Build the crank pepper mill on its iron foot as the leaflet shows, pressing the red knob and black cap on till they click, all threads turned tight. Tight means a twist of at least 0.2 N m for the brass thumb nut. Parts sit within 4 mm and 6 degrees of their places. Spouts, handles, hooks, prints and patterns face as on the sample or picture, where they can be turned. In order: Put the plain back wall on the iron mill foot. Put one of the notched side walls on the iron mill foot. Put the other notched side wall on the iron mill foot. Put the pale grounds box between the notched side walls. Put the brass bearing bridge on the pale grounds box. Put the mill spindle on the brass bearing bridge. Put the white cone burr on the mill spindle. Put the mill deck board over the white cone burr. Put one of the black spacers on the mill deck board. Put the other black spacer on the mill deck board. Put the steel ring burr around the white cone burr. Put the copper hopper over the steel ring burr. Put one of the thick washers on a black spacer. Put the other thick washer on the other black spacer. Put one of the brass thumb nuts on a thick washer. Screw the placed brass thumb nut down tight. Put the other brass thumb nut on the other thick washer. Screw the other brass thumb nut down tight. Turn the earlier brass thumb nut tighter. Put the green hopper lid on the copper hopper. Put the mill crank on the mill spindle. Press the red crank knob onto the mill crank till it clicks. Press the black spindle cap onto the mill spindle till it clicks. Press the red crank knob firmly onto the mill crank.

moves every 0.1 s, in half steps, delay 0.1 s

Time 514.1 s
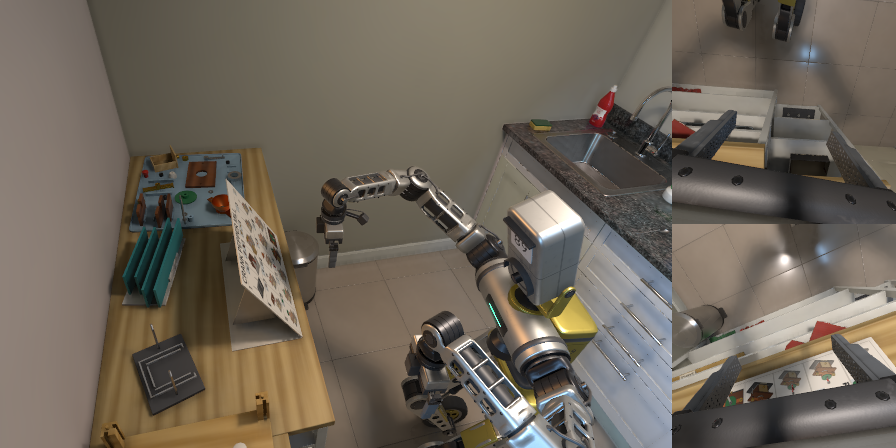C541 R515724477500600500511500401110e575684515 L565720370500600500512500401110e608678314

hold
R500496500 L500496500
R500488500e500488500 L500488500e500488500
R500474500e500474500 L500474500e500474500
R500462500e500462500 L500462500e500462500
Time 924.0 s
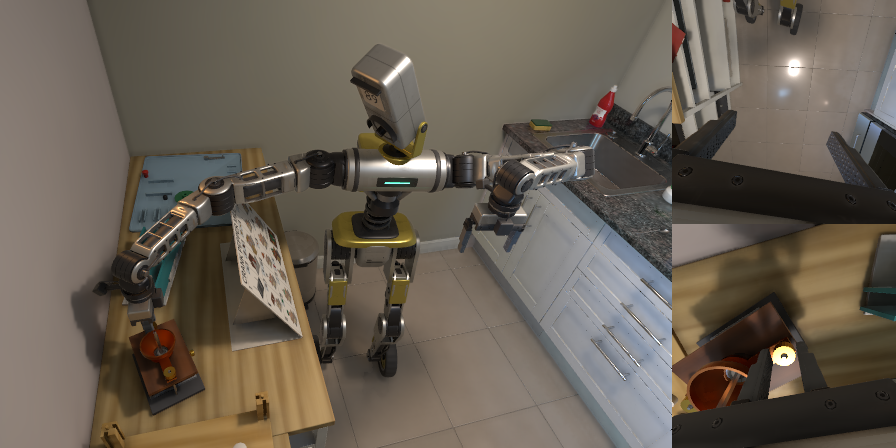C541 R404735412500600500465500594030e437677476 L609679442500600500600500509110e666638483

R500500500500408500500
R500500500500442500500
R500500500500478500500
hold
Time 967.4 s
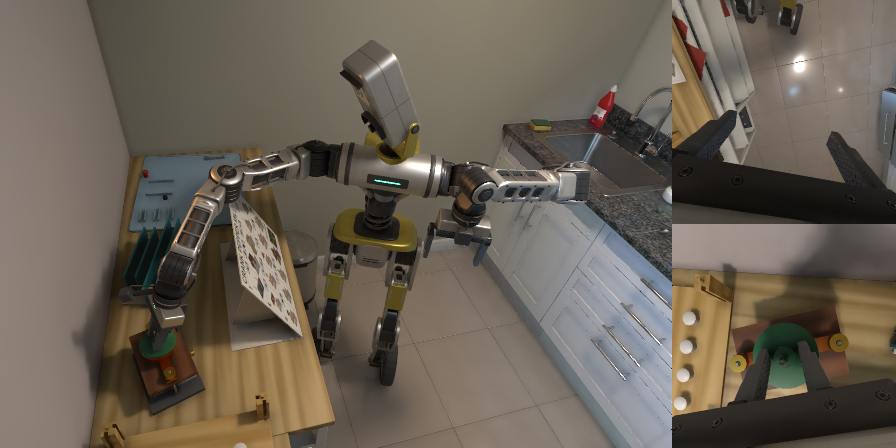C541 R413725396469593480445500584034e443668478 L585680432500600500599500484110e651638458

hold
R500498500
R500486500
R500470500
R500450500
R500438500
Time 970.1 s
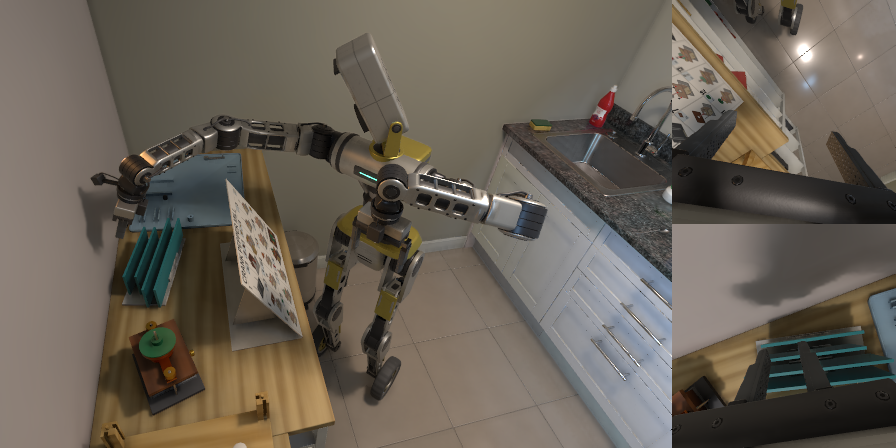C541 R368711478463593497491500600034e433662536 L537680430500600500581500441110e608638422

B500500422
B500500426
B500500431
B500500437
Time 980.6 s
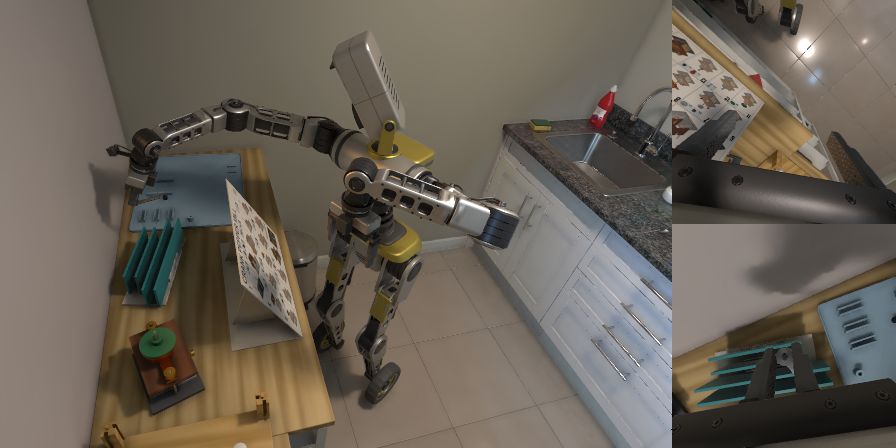C541 R367709498463593496490500599020e435661559 L527680433500600500574500432110e593638416

B500500582
B500500581
B500500579
B500500577
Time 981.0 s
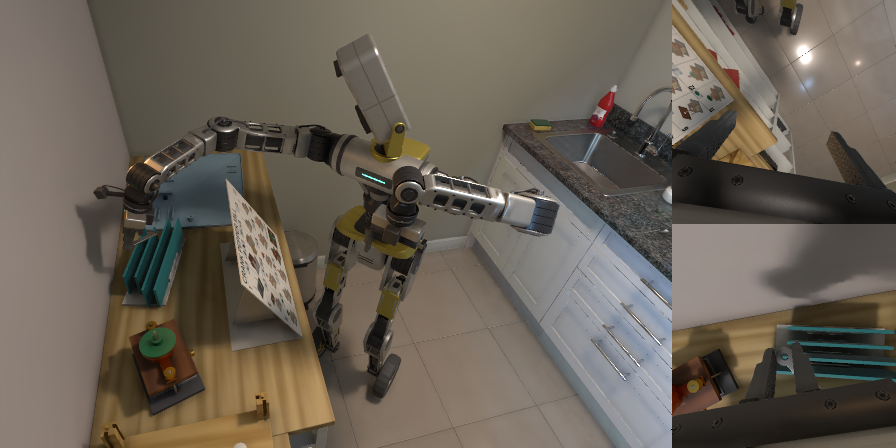C541 R381709453465593487466500594020e432661529 L551680428500600500588500452110e619638428

B500500573
B500500567
L500500500 B500500560
R499500502 B500500553
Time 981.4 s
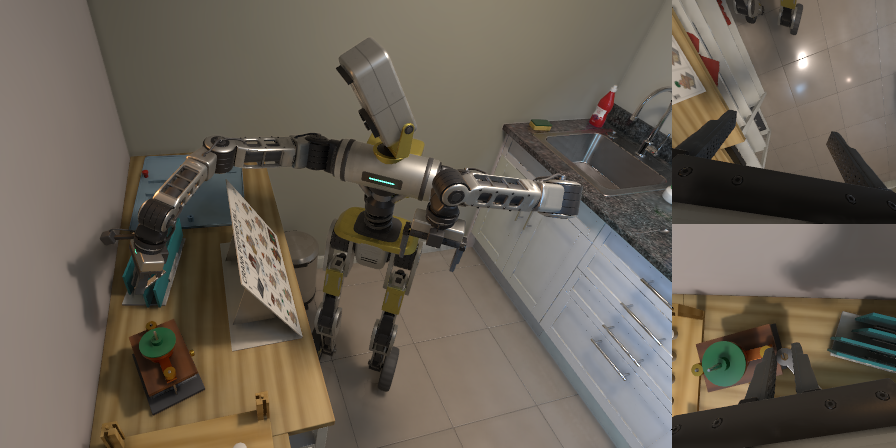C541 R400709418468593480447500585020e435661501 L572680429500600500596500472110e640638444

B500500544
B500500535
R497500503 L498500499 B500500525
B500500515
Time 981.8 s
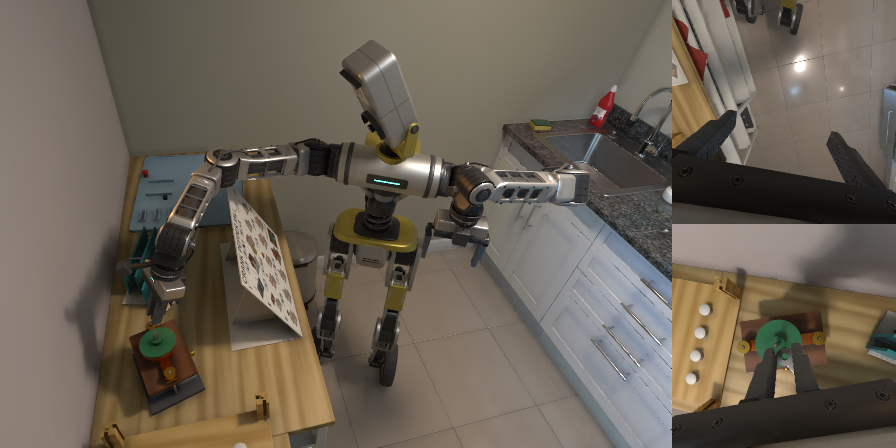C541 R415709399471593476437500578020e440661485 L585680432500600500599500484110e650638456

R496500503
hold
hold
hold
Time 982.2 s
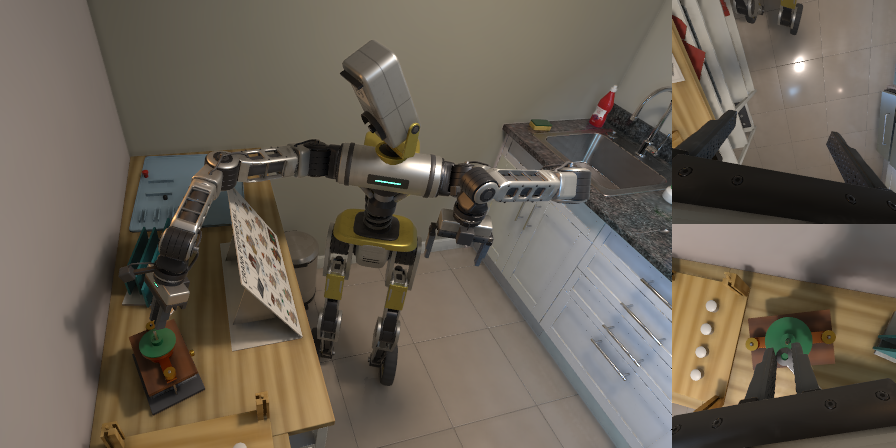C541 R417710398471593476436500577020e440661482 L586680432500600500599500485110e652638458

L500500500
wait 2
R500486500
R500472500
R499470502500506500500
R499480502500514500500
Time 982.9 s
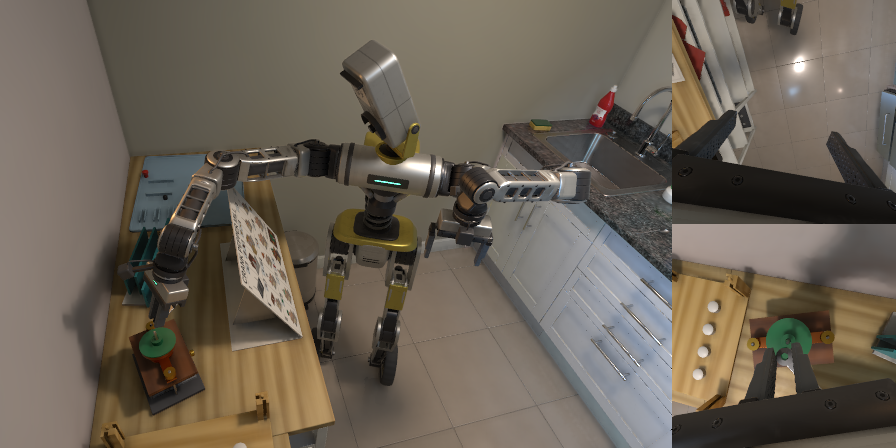C541 R417707397471593476436500577020e441660482 L586680432500600500599500485110e652638458

R499502502500516500500
R498522504502516501500
R498526504
R500516500
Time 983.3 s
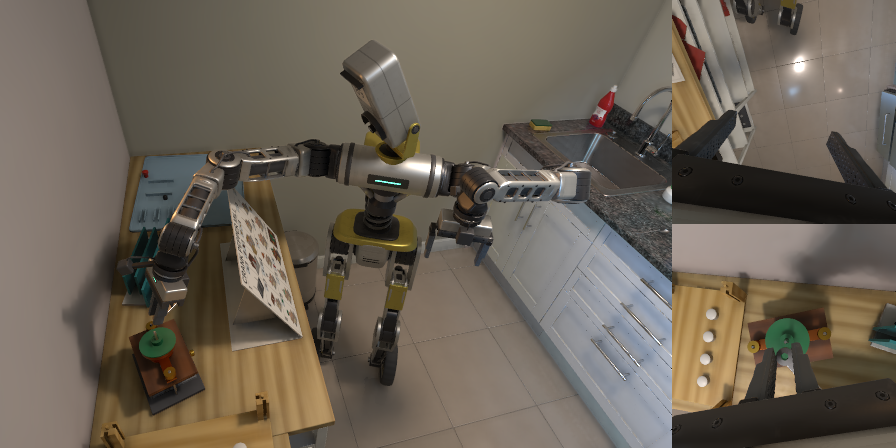C541 R417707398469593479444500583020e442660481 L586680432500600500599500485110e652638458

R500508500
hold
hold
hold
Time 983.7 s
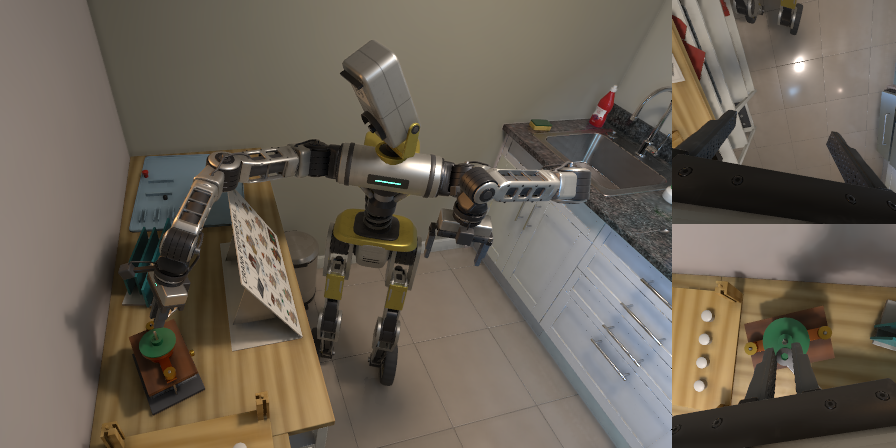C541 R416709398468593480445499584020e442661481 L586680432500600500599500485110e652638458

R496504498
R493510496498502499500
R490516493
R488516492500502500500
R491516491
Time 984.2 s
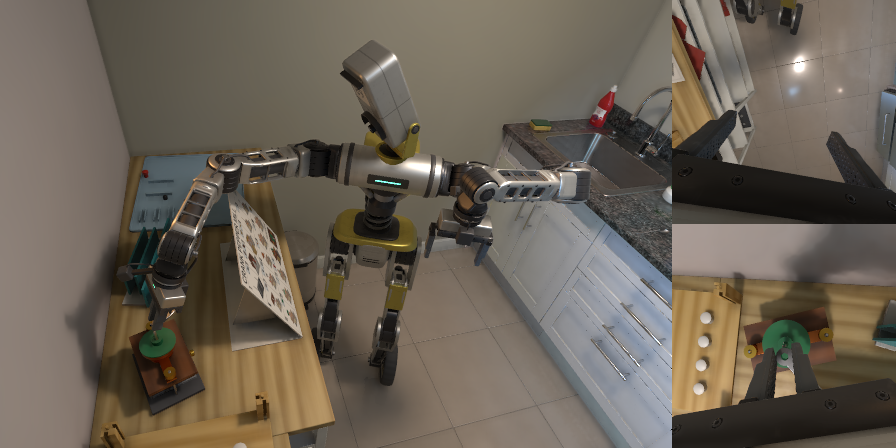C541 R415711397469593480446500584020e442662480 L586680432500600500599500485110e652638458

R494516495
R496516498
R498516499
R500516500
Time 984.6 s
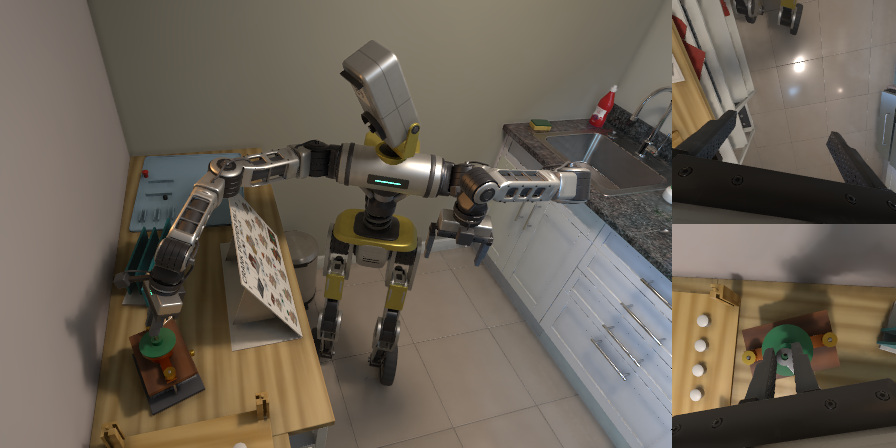C541 R414714396468593480446500584020e443664478 L586680432500600500599500485110e652638458

R500514500500502500500
R500510500
R500510500
R500510500
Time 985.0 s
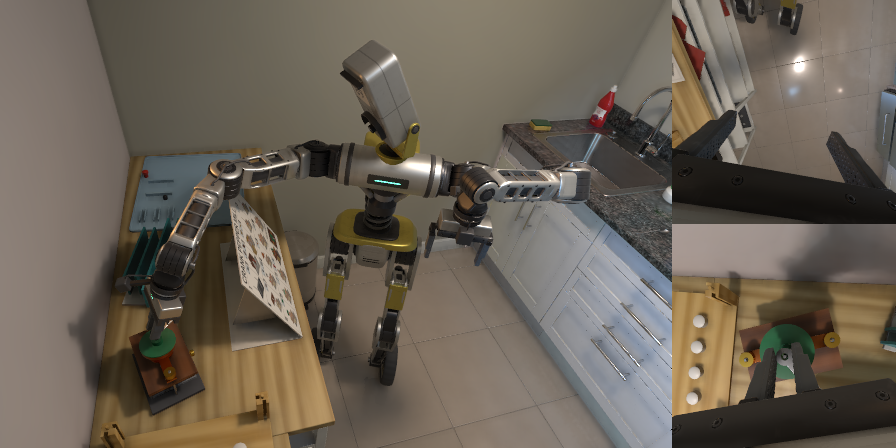C541 R413717396468593480447500585020e443665478 L586680432500600500599500485110e652638458

R500508500
R500504500
hold
hold
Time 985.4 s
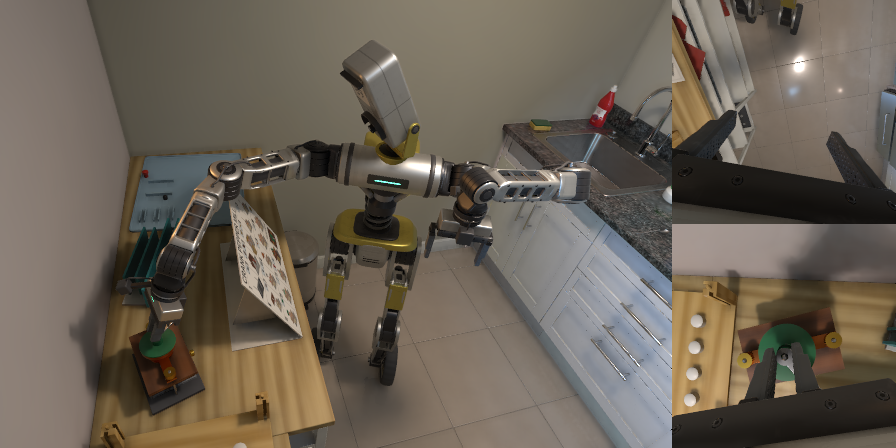C541 R413719396468593480447500585020e443666478 L586680432500600500599500485110e652638458

R500504500500498500500
R500508500
R500510500500498500500
R500508500500498500500
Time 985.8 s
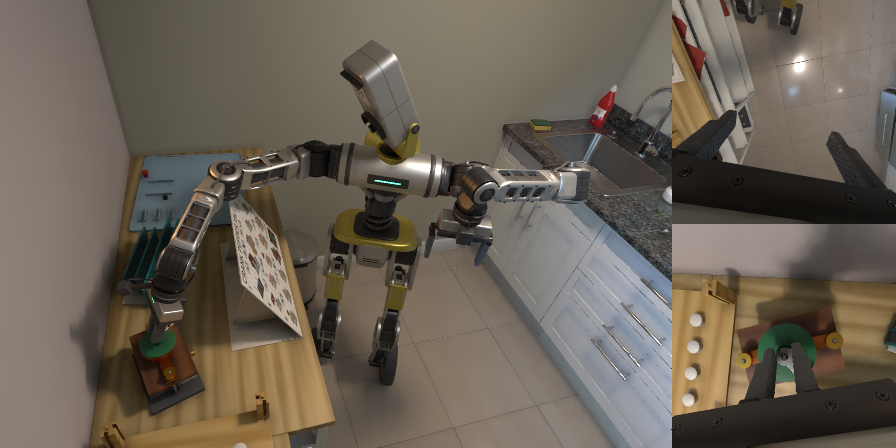C541 R413720396468593480446500584020e443666478 L586680432500600500599500485110e652638458

hold
R500502500
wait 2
R500502500500500500511
hold
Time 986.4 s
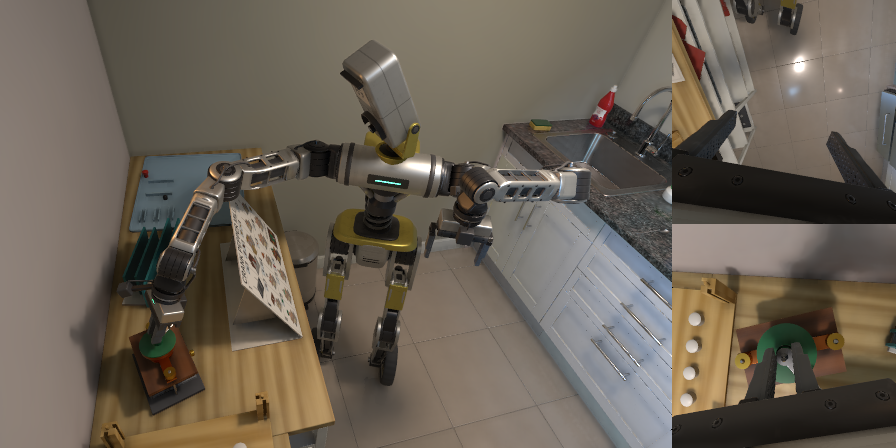C541 R413721396469593480446500584020e443667478 L586680432500600500599500485110e652638458

hold
hold
R502488501
R500470500
R500454500
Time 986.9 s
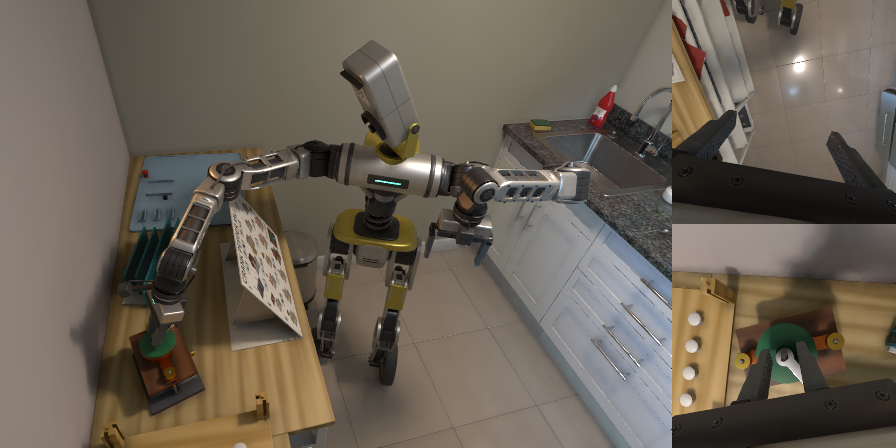C541 R414721396469593480446500584031e443666478 L586680432500600500599500485110e652638458

R500448500
R500458500
R500480500
hold
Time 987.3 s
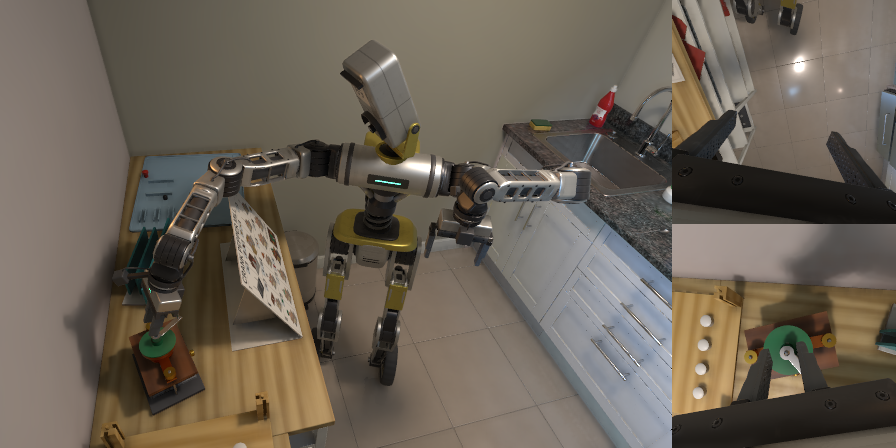C541 R413711396469593479446500584031e443663478 L586680432500600500599500485110e652638458

hold
B500500504
B500500515
B500500531
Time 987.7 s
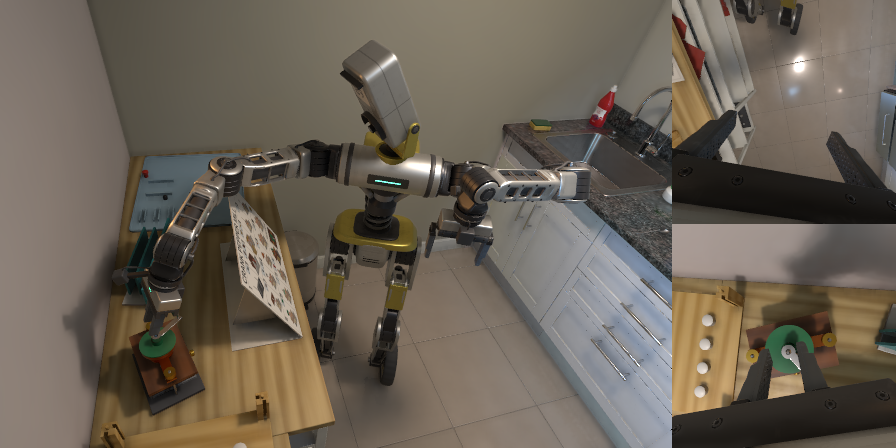C541 R414711395469593479445500583031e444662478 L587680432500600500599500486110e652638459

R504500497 L503500499 B500500546
L504500500 B500500559
R504498498 B500500567
B500500571
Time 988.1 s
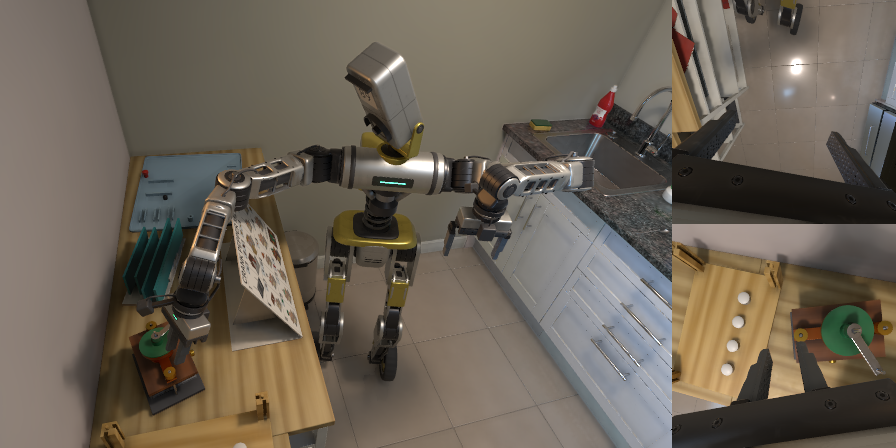C541 R436711375472593475433500575031e451663464 L601680438500600500600500501110e661638471

R503500500500498500500 B500500570
R500500500 B500500565
B500500555
B500500543
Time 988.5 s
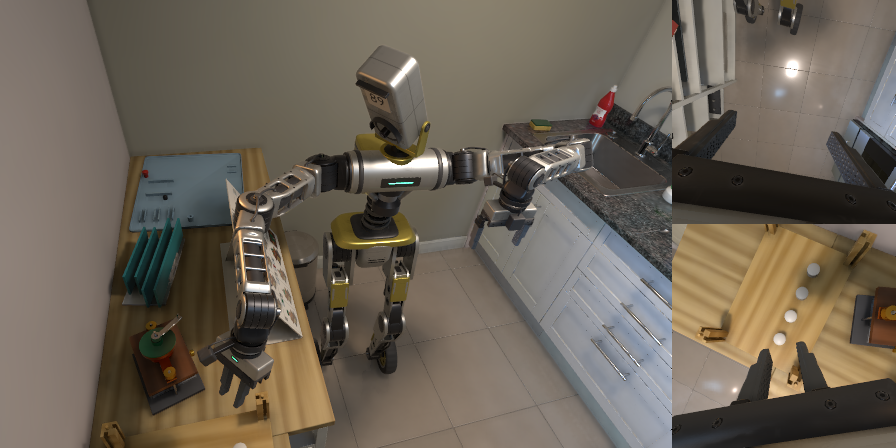C541 R469711354478593470419500559031e467663443 L618680448500600500598500521110e670638494

R496500501 B500500528
L497500500 B499500512
R494500502500502500500 L496500498 B490500502
B476500499
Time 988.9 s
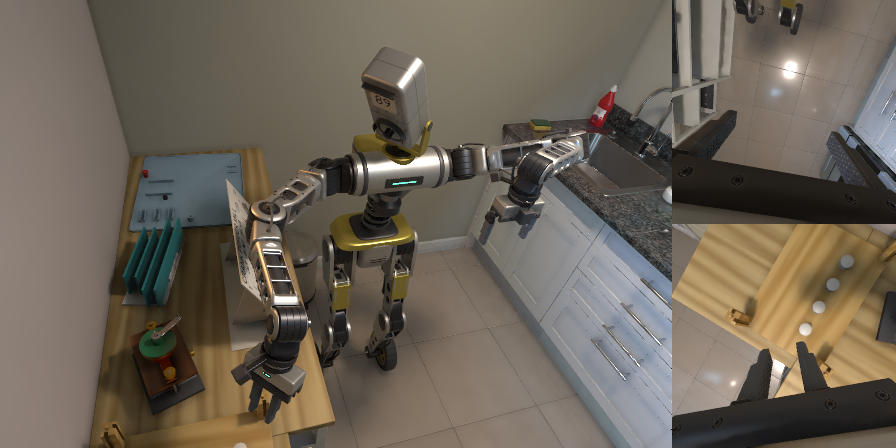C541 R481711349480593469415500553031e475662436 L624680453500600500596500527110e673638504

B464500499
B463500500
B473500501
B489500499
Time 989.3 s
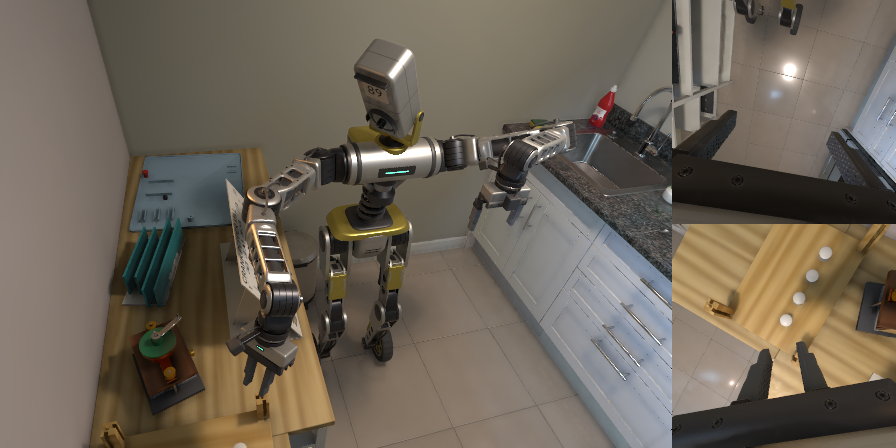C541 R477710363480593468416500554031e471662448 L619679467500600499596500527110e669638515

B499500489
B502500473
R496502501 B501500456
B501500443
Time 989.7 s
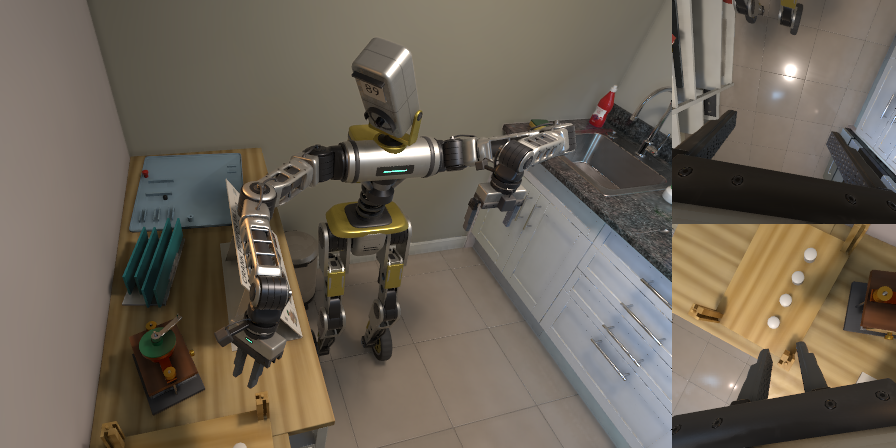C541 R468711368478593470419500558031e467662454 L615680464500600500597500522110e668638515

R496500501 L497500500 B500500435
B500500431
R499500501 L499500499 B500500431
B500500437
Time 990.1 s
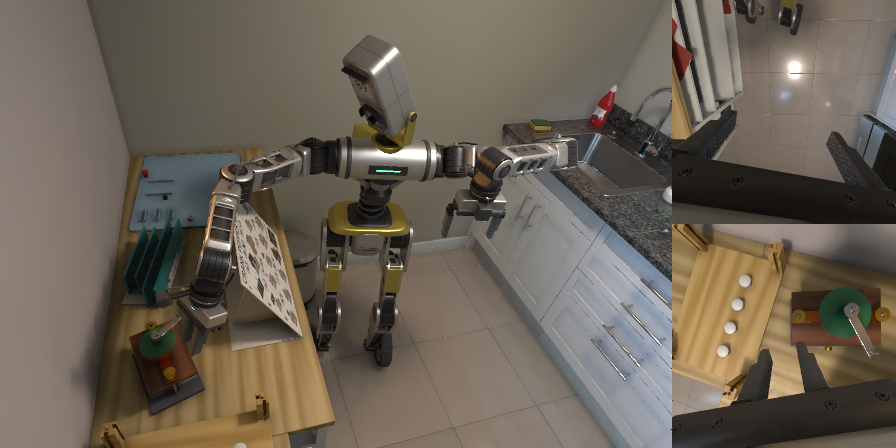C541 R435711388473593475432500573031e452662471 L598680453500600500600500503110e660638494

R500500500 B499500447
B499500460
R503498499 L503500502 B500500476
R504498498
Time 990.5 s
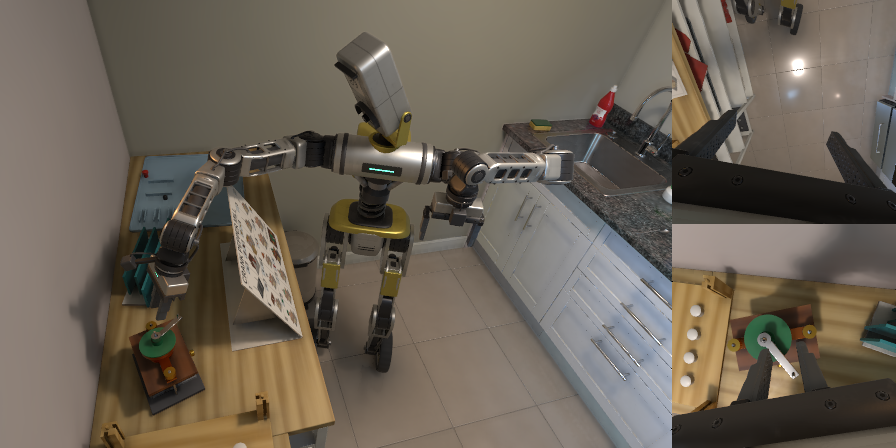C541 R413711407469593479443500582031e441663489 L584680448500600500599500488110e650638477

R505500496 B500500499
R504500497 L503500499 B500500498
B500500495
B500500494
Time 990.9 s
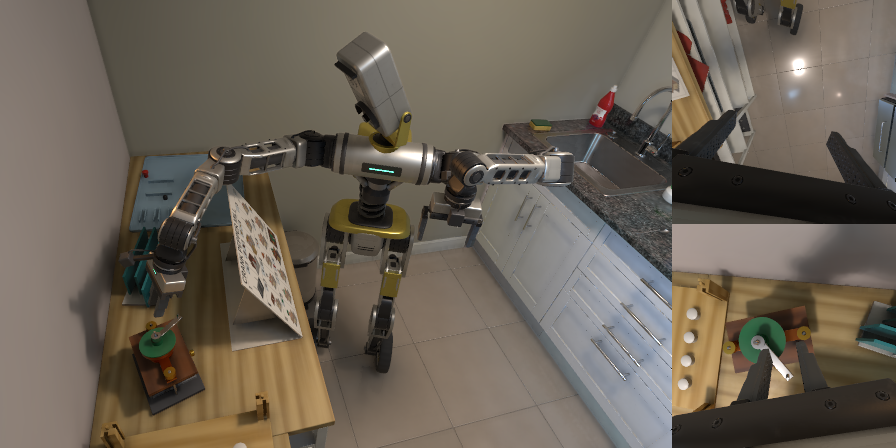C541 R412710408469593479444500583031e441662490 L584680448500600500599500487110e650638475

B500500492
B500500490
B500500489
B500500488
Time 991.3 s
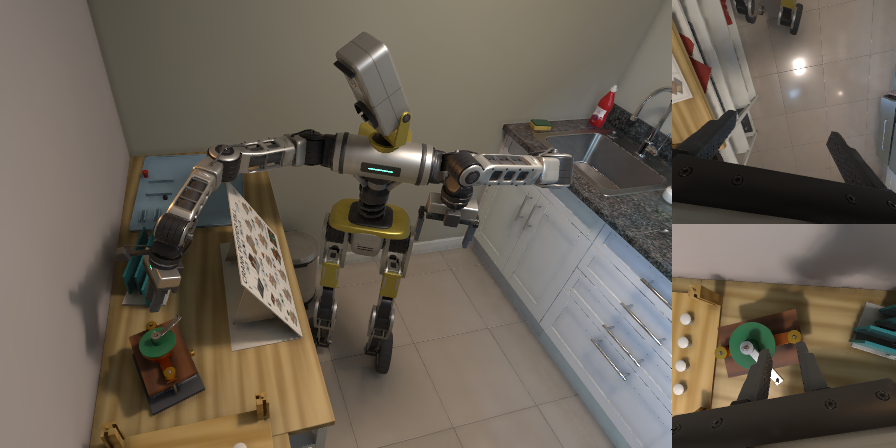C541 R409711412468593480446500584031e439662493 L582680447500600500599500485110e648638473

B500500486
B500500485
B500500485
B500500484
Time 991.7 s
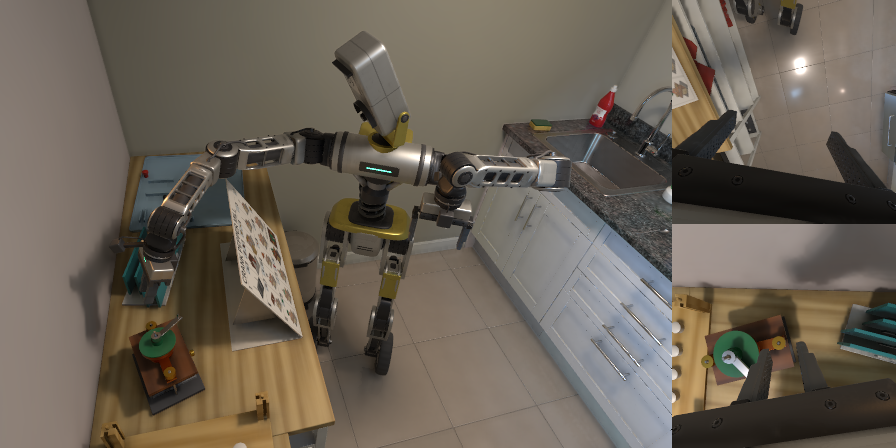C541 R404711418468593481449500586031e437662498 L577680446500600500598500481110e645638469

B500500483
B500500482
B500500482
B500500482
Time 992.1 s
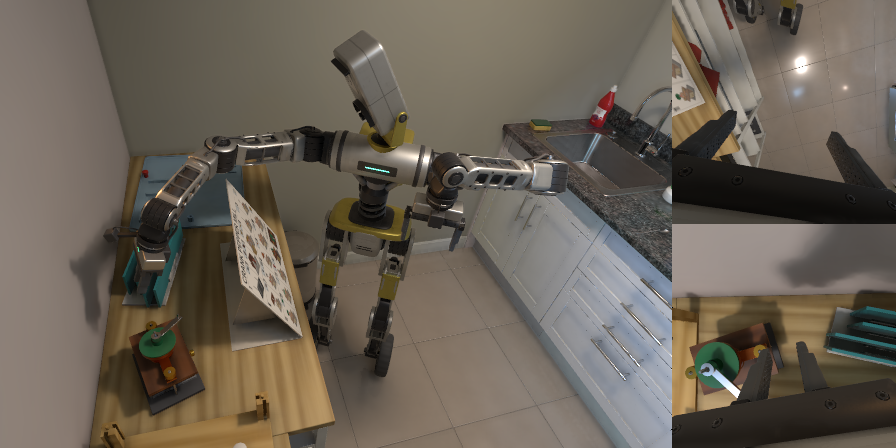C541 R397711425467593483454500589031e435662503 L572680445500600500597500476110e641638465

B500500482
B500500482
B500500483
B500500484
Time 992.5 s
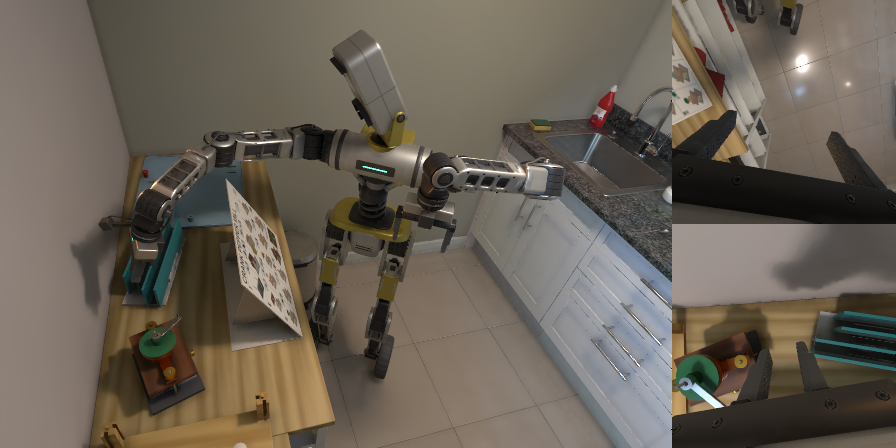C541 R391711434466593485459500591031e433662510 L567680444500600500596500471110e637638460

B500500484
B500500485
B500500486
B500500487
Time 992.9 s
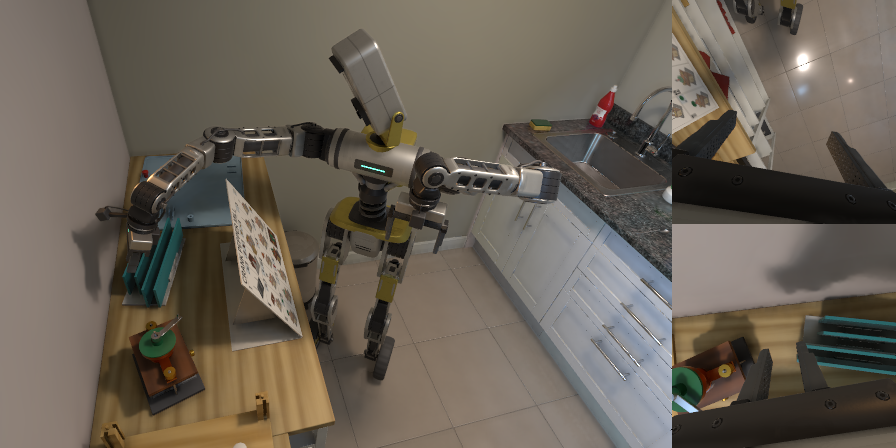C541 R386711441465593486463500593031e432662516 L562680443500600500594500466110e633638456

B500500488
B500500490
B500500492
B500500493
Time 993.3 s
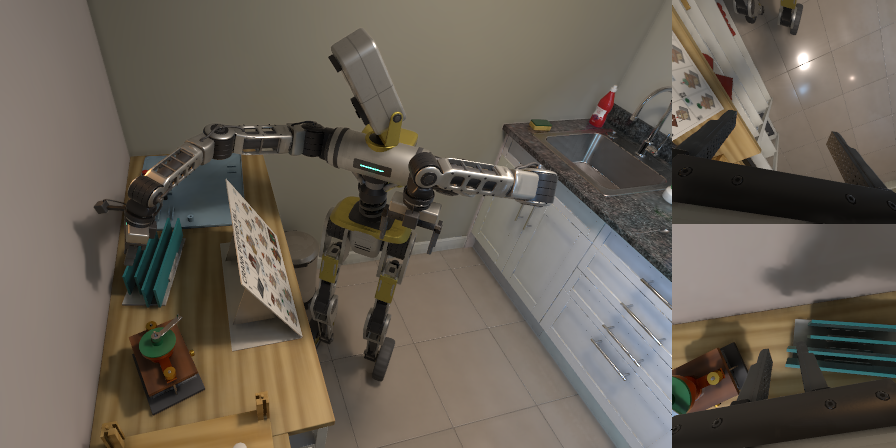C541 R383711447465593487466500594031e431662520 L559680443500600500593500463110e630638454

B500500494
B500500496
hold
hold
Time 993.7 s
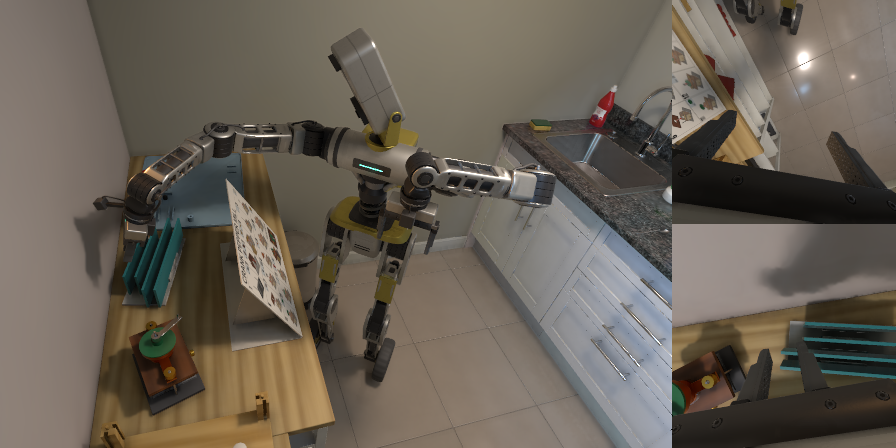C541 R382711450465593488467500595031e430662522 L558680443500600500592500462110e628638452

B500500499
hold
B500500498
B500500498
B500500497
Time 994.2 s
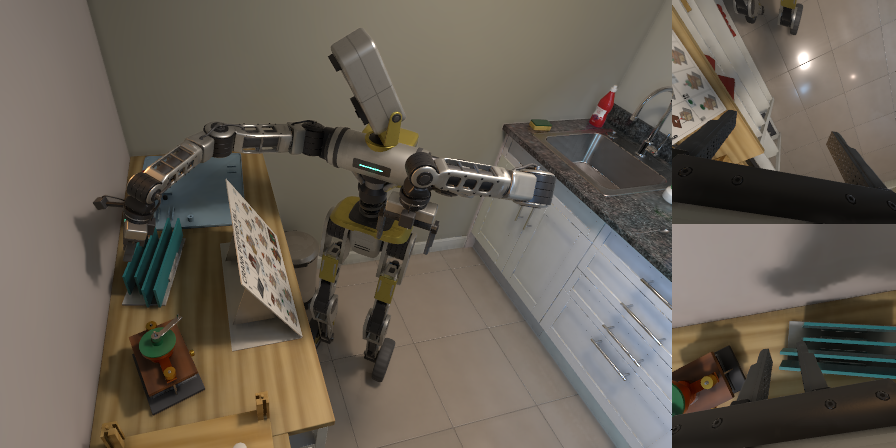C541 R381711450465593488468500595031e430662522 L557680443500600500592500462110e628638452

B500500496
B500500496
B500500495
B500500495
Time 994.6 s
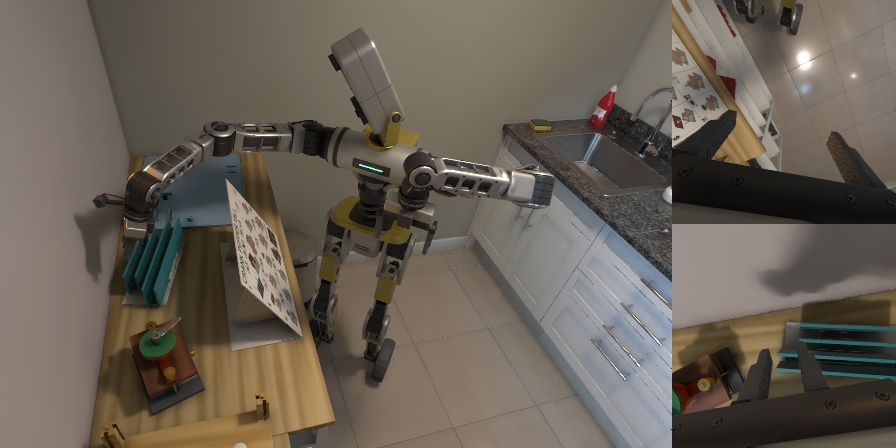C541 R380711452464593489469500595031e430662524 L556680443500600500592500461110e627638451

B500500494
B500500494
B500500493
B500500493
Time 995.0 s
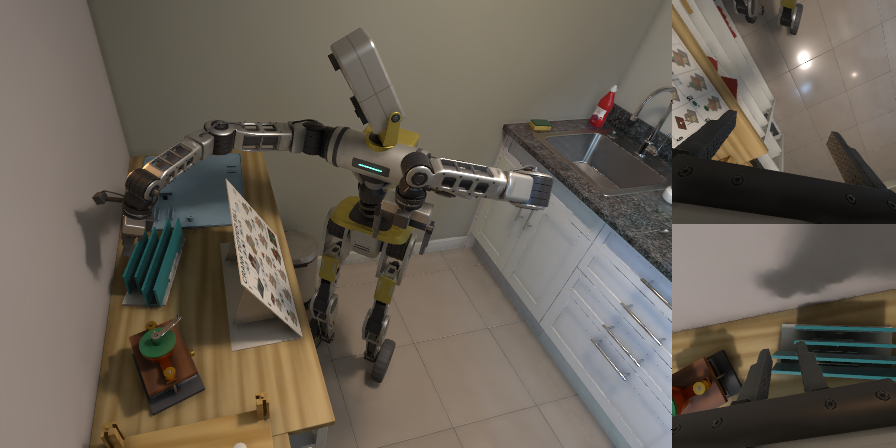C541 R379711455464593489470500596031e430662526 L555680443500600500591500459110e625638450

B500500493
B500500493
B500500492
B500500491
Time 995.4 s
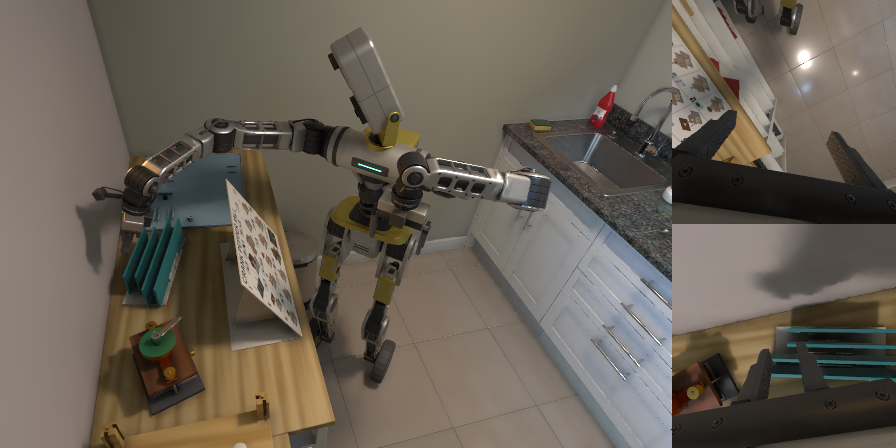C541 R377711459464593490472500596031e429662528 L552680443500600500590500457110e623638449

B500500491
B500500491
B500500491
B500500491
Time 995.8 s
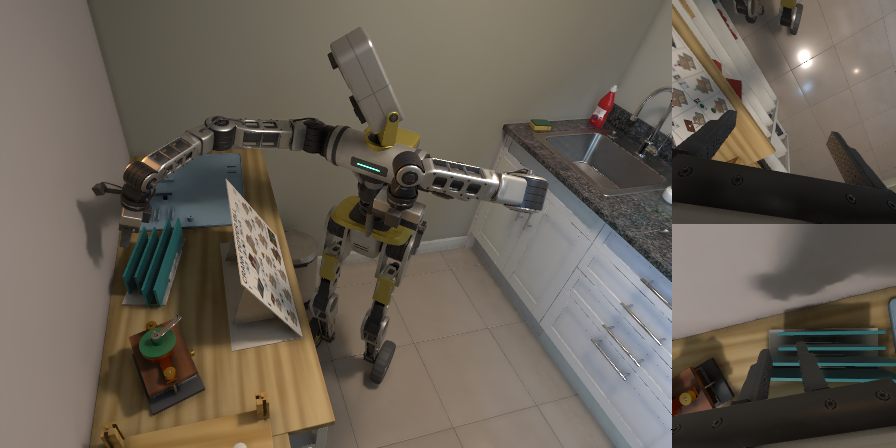C541 R375711463464593491475500597031e429662532 L550680443500600500589500455110e621638447

B500500491
B500500491
B500500491
B500500491
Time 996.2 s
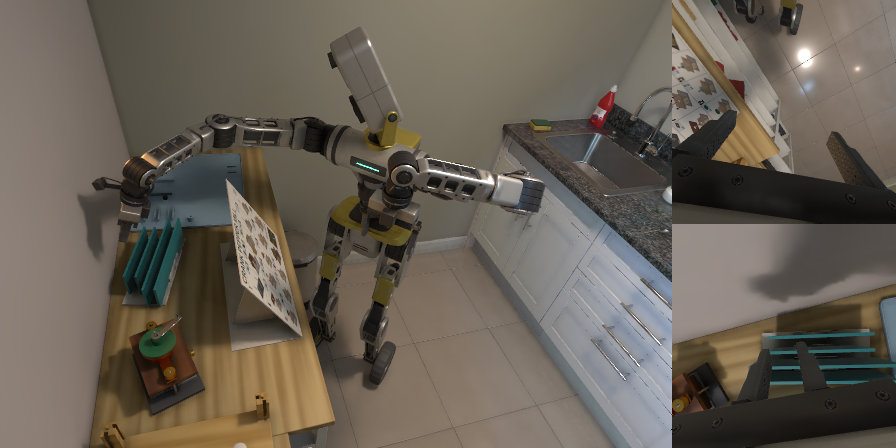C541 R373711468464593492478500597031e429662535 L547680443500600500588500452110e618638445

B500500491
B500500491
B500500492
B500500492
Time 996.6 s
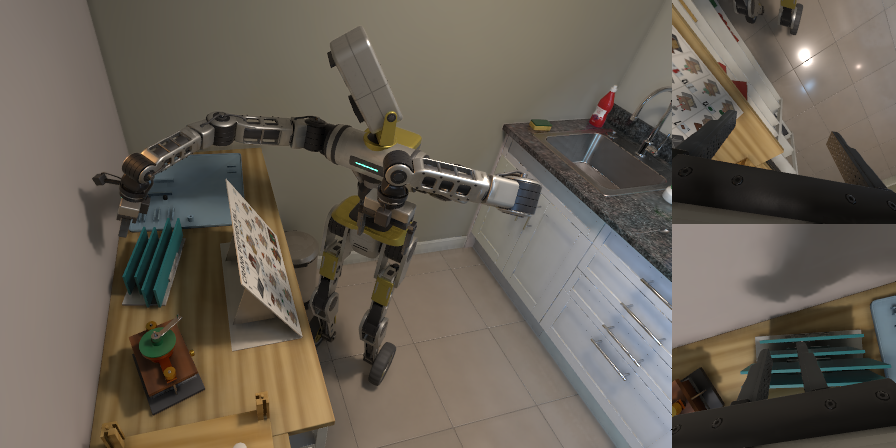C541 R371711473463593493480500598031e429662538 L544680443500600500587500450110e615638443

B500500492
B500500492
B500500492
B500500493
